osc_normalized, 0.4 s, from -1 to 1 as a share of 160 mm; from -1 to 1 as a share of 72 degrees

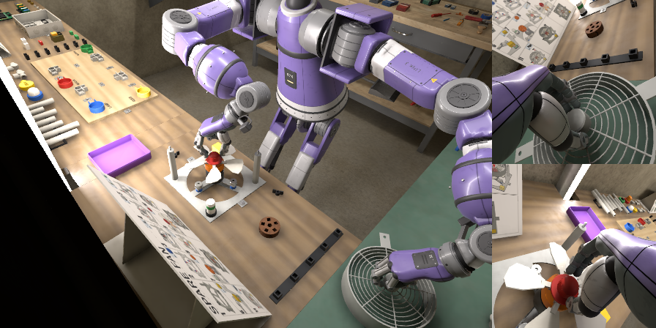R 423 42 118, 0 1 -100, 57 -82 -1, 31, tips 7 24 123, 25 68 125, 12 72 125, -10 41 58. L 363 593 70, 0 0 -100, -62 78 0, 39, tips 15 -20 125, 23 -74 125, 6 -74 125, -10 -40 66. Base. Camera 841 567 727, -52 -49 -70, -72 70 4

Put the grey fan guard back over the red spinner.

[0.000, -0.001, 0.228, 0.000, 0.000, 0.000, 0.31, 0.023, 0.014, 0.006, 0.002, -0.015, 0.006, -0.016, -0.014, 0.001, 0.000, 0.000, 0.024, -0.003, -0.003, -0.002, 0.000, 0.000, 0.000, 0.20, 0.000, 0.000, 0.000, 0.000, 0.000, 0.000, 0.000, 0.000, 0.000, 0.000, 0.000, 0.000, 0.000, 0.000, 0.000]
